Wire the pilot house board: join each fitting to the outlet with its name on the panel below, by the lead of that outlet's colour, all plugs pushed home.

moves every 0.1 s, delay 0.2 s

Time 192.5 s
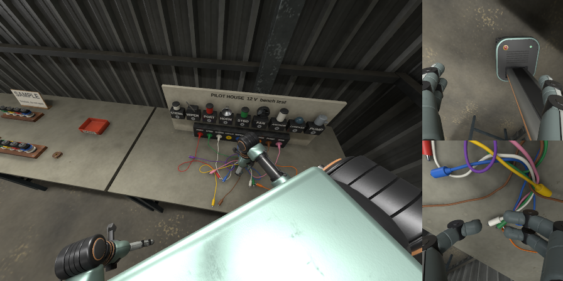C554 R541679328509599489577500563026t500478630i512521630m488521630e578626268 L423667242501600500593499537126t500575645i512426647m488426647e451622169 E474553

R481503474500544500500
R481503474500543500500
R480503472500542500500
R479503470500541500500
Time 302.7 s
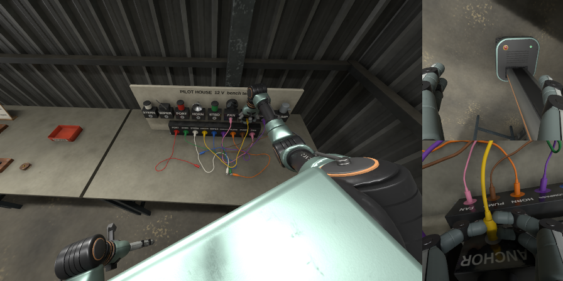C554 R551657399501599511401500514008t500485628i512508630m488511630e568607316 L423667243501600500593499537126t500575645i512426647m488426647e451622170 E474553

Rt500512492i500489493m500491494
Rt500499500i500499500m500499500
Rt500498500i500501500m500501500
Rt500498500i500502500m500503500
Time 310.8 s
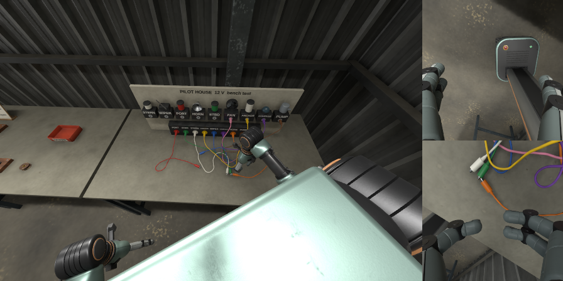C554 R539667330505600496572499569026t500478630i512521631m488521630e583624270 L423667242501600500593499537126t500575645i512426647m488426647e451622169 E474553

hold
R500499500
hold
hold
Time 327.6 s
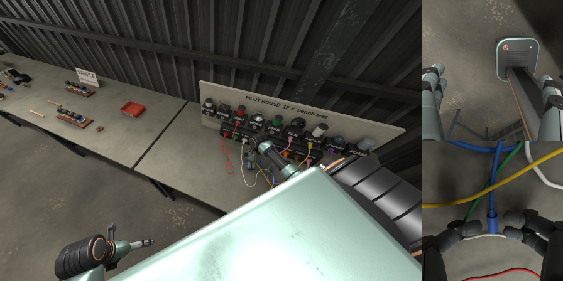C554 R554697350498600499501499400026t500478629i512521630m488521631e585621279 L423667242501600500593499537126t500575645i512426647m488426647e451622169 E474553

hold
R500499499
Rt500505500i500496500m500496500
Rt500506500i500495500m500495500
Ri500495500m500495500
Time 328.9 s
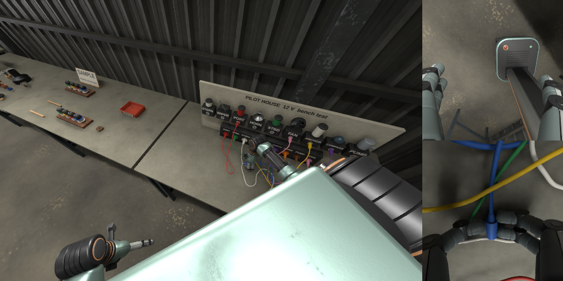C554 R554699350498600500501500400011t500484630i512512631m488512631e583622279 L423667242501600500593499537126t500575645i512426647m488426647e451622169 E474553

R500495499
R500491499
R500485499
R500480499t500523482i500480487
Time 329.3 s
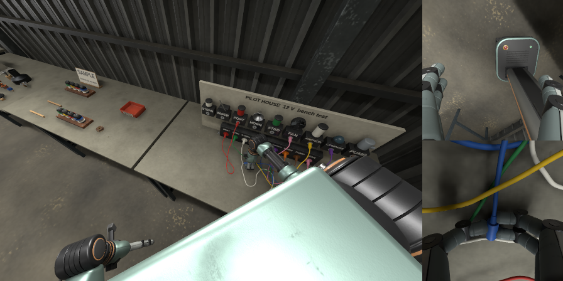C554 R554699350498600500501500400006t500487628i512510630m488510630e584622279 L423667242501600500593499537126t500575645i512426647m488426647e451622169 E474553

R500474499
R500471499
R500473499
R500478499
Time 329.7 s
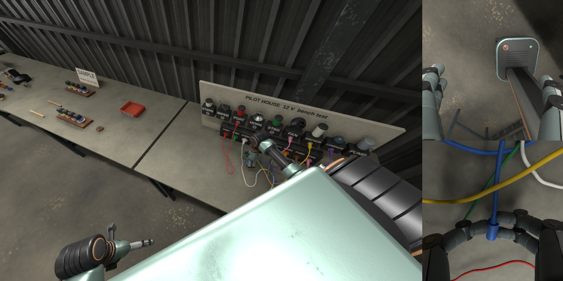C554 R554691350499600500501500400006t500487628i512510630m488511630e588620279 L423667242501600500593499537126t500575645i512426647m488426647e451622169 E474553

R500487499
hold
R499499499
hold
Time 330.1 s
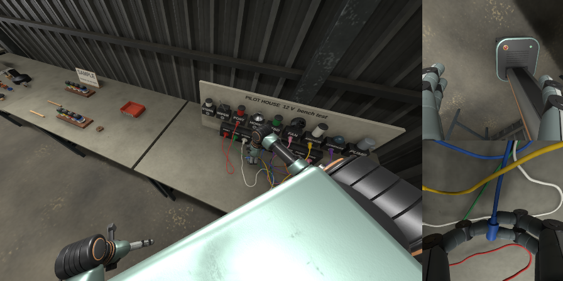C554 R554682350498600500501500400006t500487628i512510630m488511630e592616281 L423667242501600500593499537126t500575645i512426647m488426647e451622169 E474553

hold
hold
R500499500
hold
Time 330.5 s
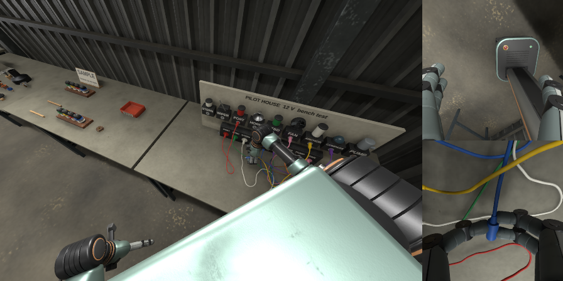C554 R554682350498600500501500400006t500487628i512510630m488511630e592616281 L423667242501600500593499537126t500575645i512426647m488426647e451622169 E474553

hold
hold
hold
hold
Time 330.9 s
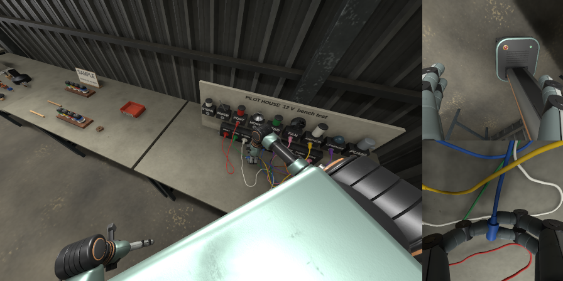C554 R554682351498600500501500400006t500487628i512510630m488511630e592617281 L423667242501600500593499537126t500575645i512426647m488426647e451622169 E474553

R500482499
R500464499
R499448500
R496441502500503501500
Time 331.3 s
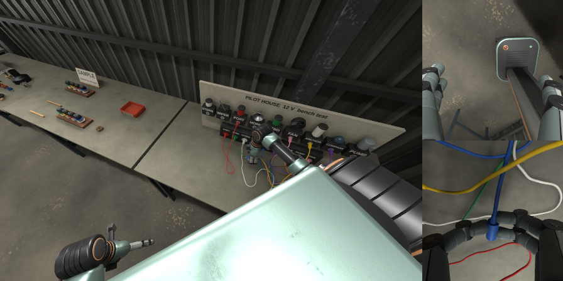C554 R554679351498600500501500400006t500487628i512510630m488511630e593616281 L423667242501600500593499537126t500575645i512426647m488426647e451622169 E474553

R485443512500515502500
R473452521500528504500
R464468527501537506500
R461482530502541506500
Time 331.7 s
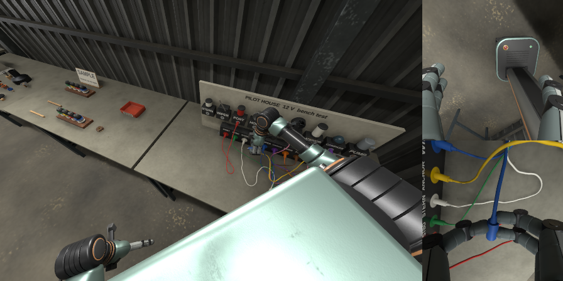C554 R551657353497600501492500400006t500488628i512510630m488511630e600606290 L423667242501600500593499537126t500575645i512426647m488426647e451622170 E474553

R461489529503543505500
R463491527504543504500
R463493527506544504500
R463496527506543503500
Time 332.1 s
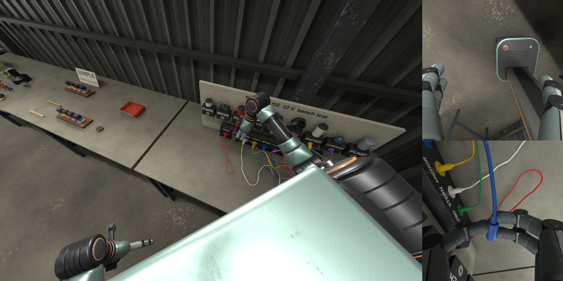C554 R535647365490599507439499421006t500488628i512510630m488511630e582615298 L423667242501600500593499537126t500575645i512426647m488426647e451622169 E474553

R463498527507542502500
R461501529507542501500
R465510531506540500500
R471519531506534500500
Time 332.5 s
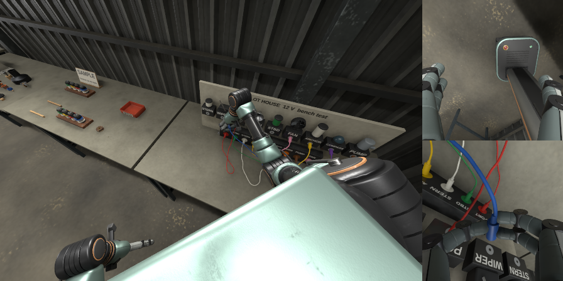C554 R519646378494598520403500474006t500487628i512510630m488511630e556620302 L423667242501600500593499537126t500575645i512426647m488426647e451622169 E474553

R487524526504522499500
R501523519502510500500
R506514510
hold
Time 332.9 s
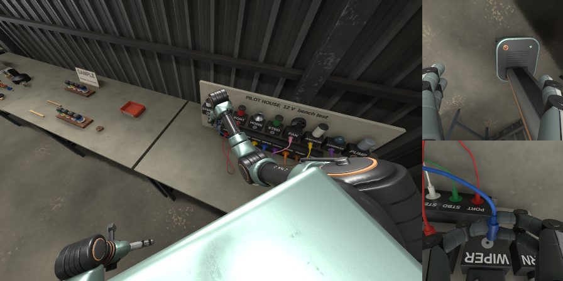C554 R508653391506596527402500522006t500487628i512510630m488511630e537617305 L423667242501600500593499537126t500575645i512426647m488426647e452622169 E474553

R502500499501500500500
hold
hold
hold
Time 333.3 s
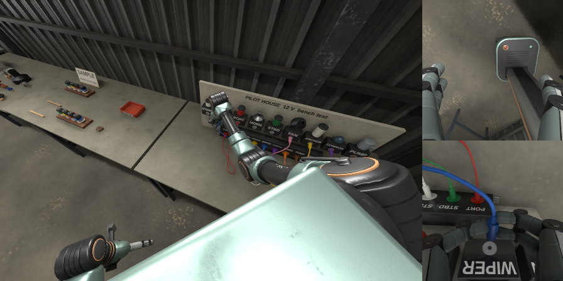C554 R509657393507596528403500525006t500487628i512510630m488511630e537616306 L423667242501600500593499537126t500575645i512426647m488426647e451622169 E474553

hold
hold
hold
hold
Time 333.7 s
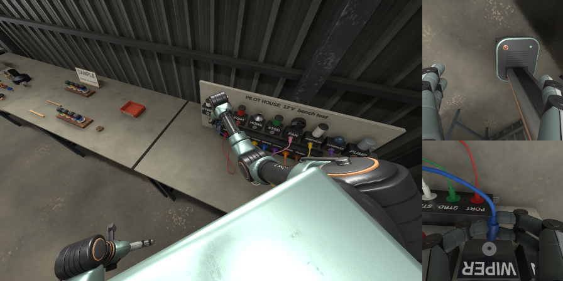C554 R509657393507596528403500525006t500487628i512510630m488511630e537616306 L423667242501600500593499537126t500575645i512426647m488426647e451622169 E474553

hold
hold
hold
hold
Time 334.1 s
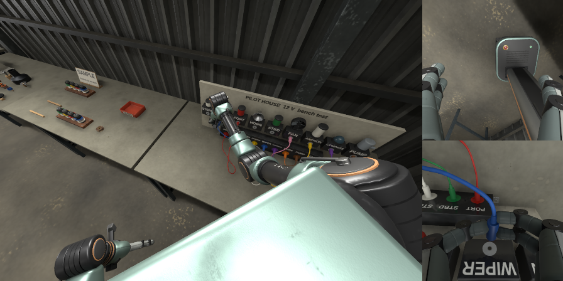C554 R509657393507596528403500524006t500487628i512510630m488511630e537616306 L423667242501600500593499537126t500575645i512426647m488426647e451622169 E474553

hold
R500498499
hold
R500499500
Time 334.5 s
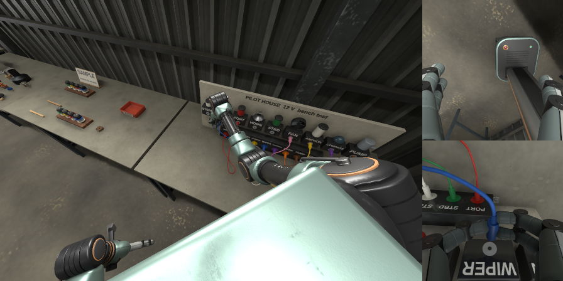C554 R509657393507596528403500524006t500487628i512510630m488511630e537616306 L423667242501600500593499537126t500575645i512426647m488426647e451622169 E474553

R503499506
R505499511499501500500
R505499512
R504499509
R504499507
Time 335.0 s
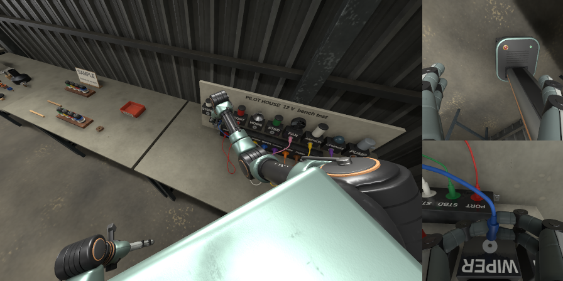C554 R510657396507596527403500525006t500487628i512510630m488511630e537615309 L423667242501600500593499537126t500575645i512426647m488426647e451622169 E474553

R503498506
R503498506
R503498507
R504498509
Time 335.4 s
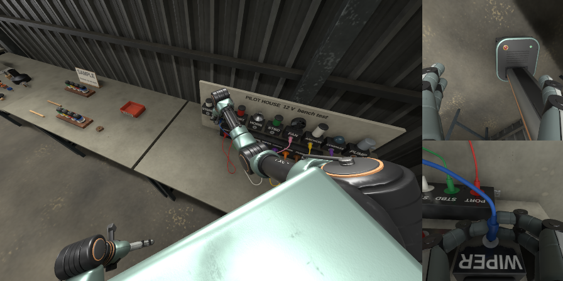C554 R511657400507596527403500525006t500487628i512510630m488511630e538612311 L423667242501600500593499537126t500575645i512426647m488426647e451622169 E474553

R505498510
R505497511
R504497510
hold
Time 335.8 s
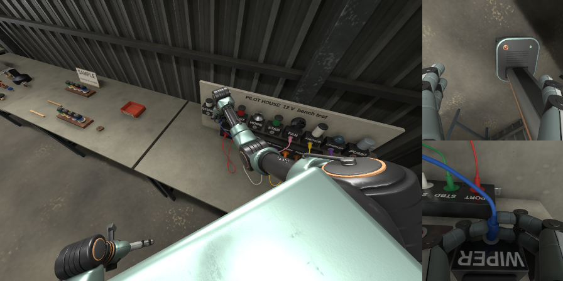C554 R513657403507596526403500525006t500487628i512510630m488511630e538610315 L423667243501600500593499537126t500575645i512426647m488426647e452622170 E474553

R504498509
R503498506
R501498503
R500499500
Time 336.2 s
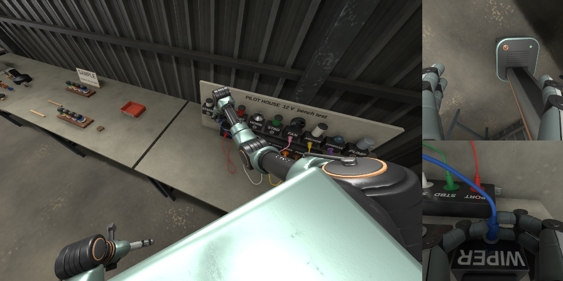C554 R513657404507596526403500525006t500487628i512510630m488511630e538610316 L423667243501600501593498537126t500575645i512426647m488426647e452622171 E474553

R500499499
R500499499
hold
hold
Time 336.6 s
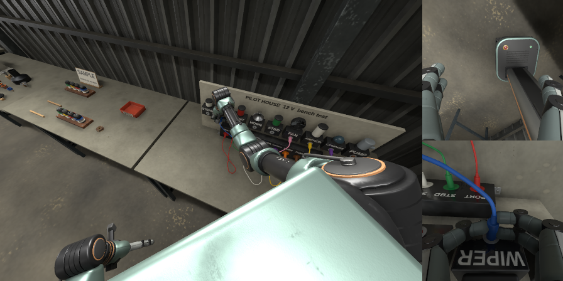C554 R512657402507596527403500525006t500488628i512510630m488511630e538611313 L423667242501600500593499537126t500575645i512426647m488426647e451622169 E474553

Rt500522483i500480487m500479487
Rt500515489i500488492m500487492
Rt500501498i500501498m500501498
Rt500491502i500510500m500510500
Rt500490503i500511501m500511501
Rt500490502i500511501m500509501
Rt500496500i500504501m500504501
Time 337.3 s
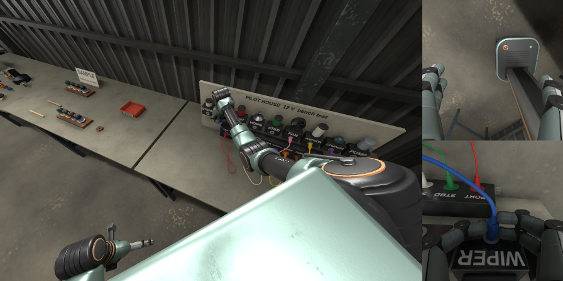C554 R512657402507596527403500525012t500485628i512513629m488514629e538611313 L423667242501600500593499537126t500575645i512426647m488426647e451622169 E474553

Rt500500499m500501500
R500496497i500499500
R497486491
R493476483500503500500
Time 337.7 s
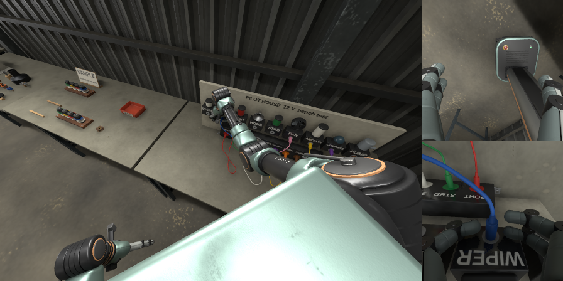C554 R512657402507596527403500525028t500477630i512522631m488522631e538611313 L423667242501600500593499537126t500575645i512426647m488426647e451622169 E474553

R488474470500515500500
R483477459500527500500
R480487455500533499500
R481495457500533499500
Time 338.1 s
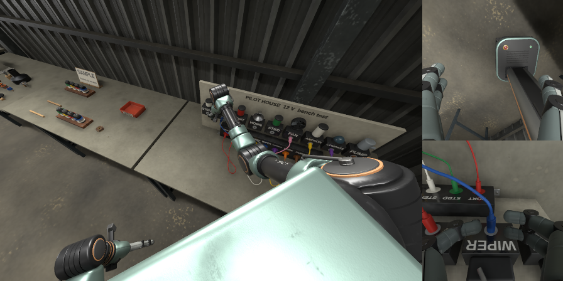C554 R509649395509596526406500534027t500478629i512521631m488522631e535613309 L423667242501600500593499537126t500575645i512426647m488426647e451622169 E474553

R485499465500525500500
R490499474499516500500
R496499486499508500500
hold
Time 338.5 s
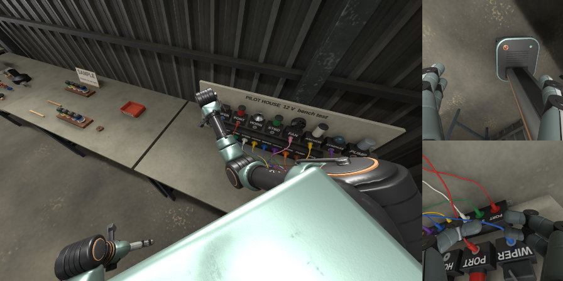C554 R502646378520596521429499571027t500478629i512521630m488522631e525617299 L423667242501600500593499537126t500575645i512426647m488426647e452622169 E474553

R501500499
hold
B500500499
B499498490
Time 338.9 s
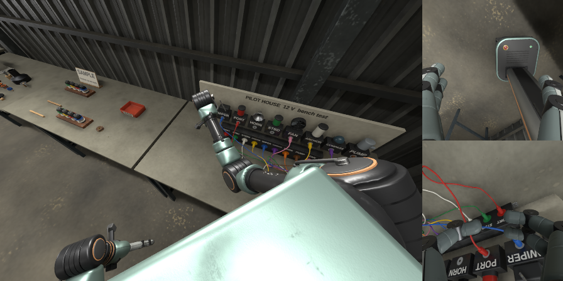C554 R501646374521596518435500576027t500478629i512521630m488522631e523617297 L423667242501600500593499537126t500575645i512426647m488426647e451622169 E474553

B497496474
B495493457
B493492444
B492490435
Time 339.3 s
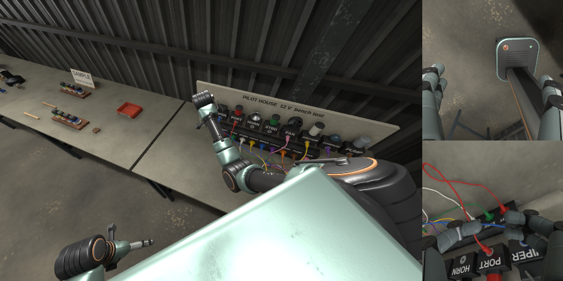C554 R501646374521596518434500575027t500478629i512521630m488522631e524617298 L424668242502600500593498537126t500575645i512426647m488426647e453622169 E474553

B492490433
B492490435
B493491441
B495493452
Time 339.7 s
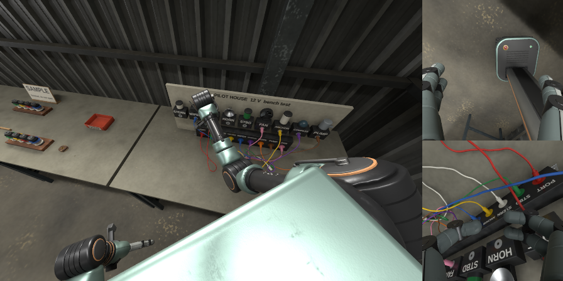C554 R501646374521596518434500575027t500478629i512521630m488522631e523617297 L423667242501600500593499537126t500575645i512426647m488426647e451622169 E474553

B496496466
B498498484
hold
hold
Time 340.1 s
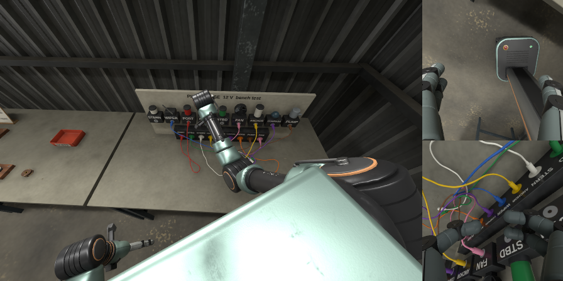C554 R501646374521596518434500575027t500478629i512521630m488522631e522617297 L423667242501600500593499537126t500575645i512426647m488426647e451622169 E474553

hold
hold
hold
R514499491502501501500
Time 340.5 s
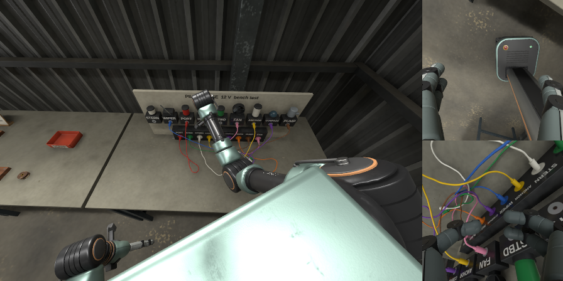C554 R501646374521596518434500575027t500478629i512521630m488522631e523617297 L423667242501600500593499537126t500575645i512426647m488426647e452622169 E474553

R527500482505504503500
R540504474507509505500
R549508469508514506500
R553513467506519507500
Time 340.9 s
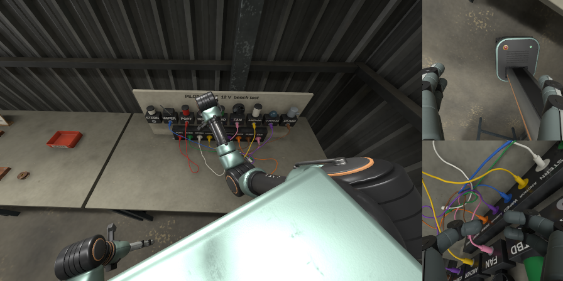C554 R506646371520596521436496577027t500478629i512521630m488522631e528621293 L423667242501600500593499537126t500575645i512426647m488426647e452622169 E474553

R552517467502523509500
R551519469498527509500
R551519470494529507500
R550519470490530504500
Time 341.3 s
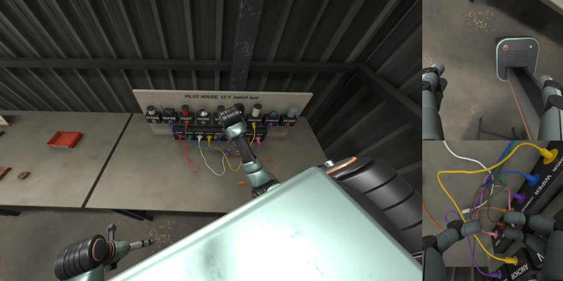C554 R527651358515596524460484590027t500478629i512521630m488522631e554629282 L423667242501600500593499537126t500575645i512426647m488426647e451622169 E474553

R549518469488530502500
R549518469489528501500
R546519470493525501500
R541525474497521501500
